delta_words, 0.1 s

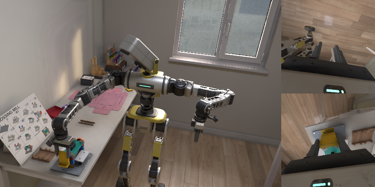R -375 936 1083, -1 100 1, -97 -1 24, 55. L 376 843 1177, -1 100 1, -24 0 -97, 40. Base. Camera 1072, 3 44 90, 100 -6 0

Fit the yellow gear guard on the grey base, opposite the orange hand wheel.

R down 18 tipaway 0 close 11 L right 0 B500500500
